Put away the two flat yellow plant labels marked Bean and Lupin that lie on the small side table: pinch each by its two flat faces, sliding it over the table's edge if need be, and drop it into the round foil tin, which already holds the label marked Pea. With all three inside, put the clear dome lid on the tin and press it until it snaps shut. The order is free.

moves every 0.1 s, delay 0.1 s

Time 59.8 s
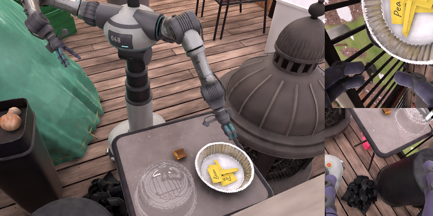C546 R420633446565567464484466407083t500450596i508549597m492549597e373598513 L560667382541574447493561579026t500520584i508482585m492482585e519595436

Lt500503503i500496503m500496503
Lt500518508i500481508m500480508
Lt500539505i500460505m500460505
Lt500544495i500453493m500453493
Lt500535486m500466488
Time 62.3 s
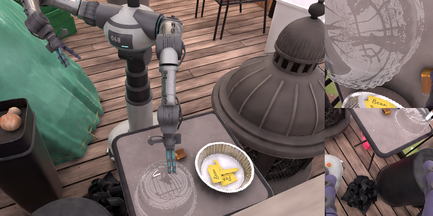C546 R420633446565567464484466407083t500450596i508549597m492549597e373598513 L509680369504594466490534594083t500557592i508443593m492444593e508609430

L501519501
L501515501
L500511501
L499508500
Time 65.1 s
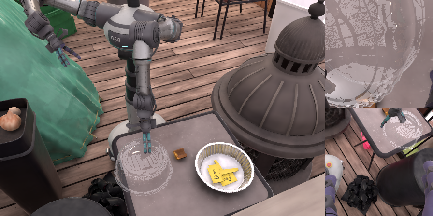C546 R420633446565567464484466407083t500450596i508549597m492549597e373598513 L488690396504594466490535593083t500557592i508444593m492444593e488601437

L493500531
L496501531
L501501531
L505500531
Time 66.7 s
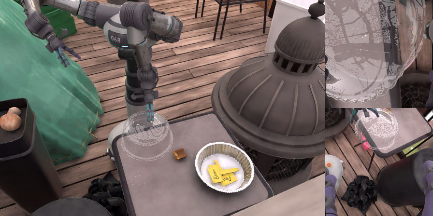C546 R420633446565567464484466407083t500450596i508549597m492549597e373598513 L490686429504594466490534594083t500557592i508445593m492444593e481591447

hold
L498501501499499500500
L490505507491496498500e475511513
L481509514483494496500e461521520
L478510517480493494500e471524511
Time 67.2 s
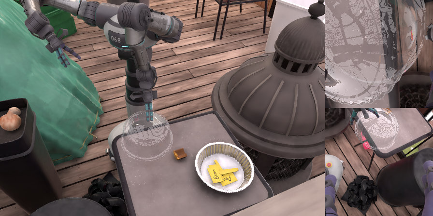C546 R420633446565567464484466407083t500450596i508549597m492549597e373598513 L488687430506592461488539591083t500557592i508444593m492444593e477593450

L479509517480492494500e484526499
L482509516480492494500e490530491
L485508513480491494500e492537490
L491509504480491493500e494541492
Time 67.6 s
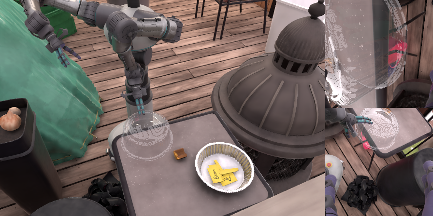C546 R420633446565567464484466407083t500450596i508549597m492549597e373598513 L480691436517578440484563576083t500557592i508444593m492444593e467605451

L497509496479491493500e497542493
L501507492479492494500e499537495
Re500500500 L502504490481493495500e501532497
L502501489485495496500e505523495
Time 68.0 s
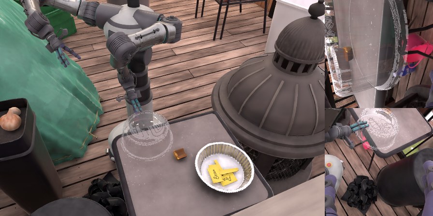C546 R420633446565567464484466407083t500450596i508549597m492549597e373598513 L477695436535550421483586547083t500557592i508444593m492444593e466622448

L503499490490496497500e507516494
L502499494495498498500e505509496
hold
hold
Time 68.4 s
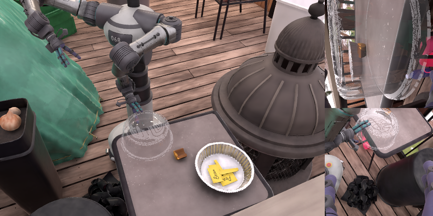C546 R420633446565567464484466407083t500450596i508549597m492549597e373598513 L478695432542536416485593532083t500557592i508444593m492444593e468629446

hold
Lt500496502i500503502m500504502
Lt500495503i500505503m500505503
Lt500495503i500505503
Li500505502m500504502
Lt500497502i500505502m500505502
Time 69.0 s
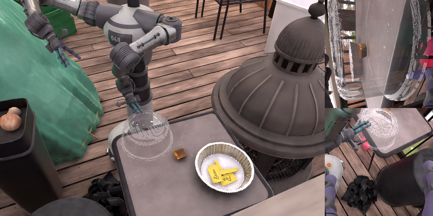C546 R420633446565567464484466407083t500450596i508549597m492549597e373598513 L478695432542535416485594532083t500553594i508448595m492448595e468629446

Lt500497501i500504501m500505501
Lt500496501i500505501
Lt500496500m500501500
Lt500499501i500503501m500503501
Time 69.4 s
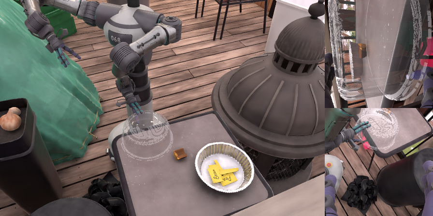C546 R420633446565567464484466407083t500450596i508549597m492549597e373598513 L478695432542535416485594532083t500549596i508452596m492452596e468629446

Lt500495502i500507502m500508502
Lt500493503i500508502m500509502
hold
hold
Lt500493502
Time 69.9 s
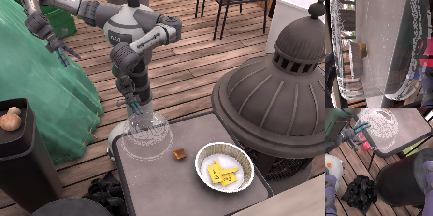C546 R420633446565567464484466407083t500450596i508549597m492549597e373598513 L478695432542535416485594532083t500548597i508454597m492454597e468629446

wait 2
L501491499499500500500e504494495
L502481497498500500500e509488490
L507474492497500499500e511482489
L514471486496500498500e511475491
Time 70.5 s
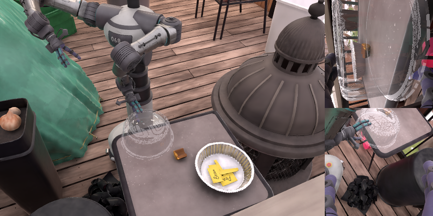C546 R419633446565567464484466407083t500450596i508549597m492549597e373599513 L478692432542534416485594531081t500547597i508455597m492455597e470627444

L525479484497501498500
L534488485498502499500e512485492
L538491485e514490492
L539492485499501499500e516492491
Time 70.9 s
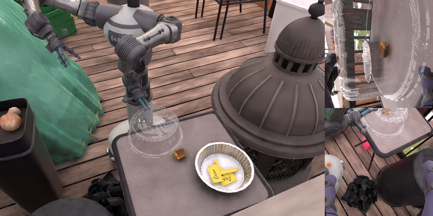C546 R419633446565567464484466407083t500450596i508549597m492549597e373598513 L486682426541530414487596527080t500546597i508455597m492455597e475618440

L539493485498502499500
L538493484
L538496484499502500500
L539499484
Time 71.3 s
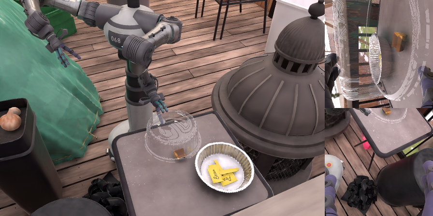C546 R420633446565567464484466407083t500450596i508549597m492549597e373598513 L505678418539527412489596525080t500546597i508455597m492455597e483615435

L539500483499502499500
L538501483
L538501483499502500500
L538501483499502500500
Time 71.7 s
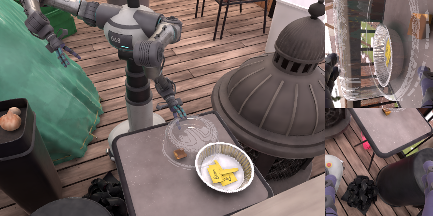C546 R420633446565567464484466407083t500450596i508549597m492549597e373598513 L522678410537526411490597524079t500546597i508455597m492456597e492616431

L538501484
L539501484499501499500
L539501483499502499500
L535500484499502500500
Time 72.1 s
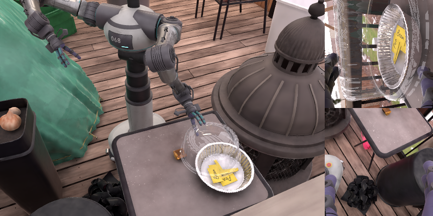C546 R420633446565567464484466407083t500450596i508549597m492549597e373598513 L539679403535524410491597523079t500546597i508456597m492456597e502619429

L522500491
hold
hold
Li500506501m500506501
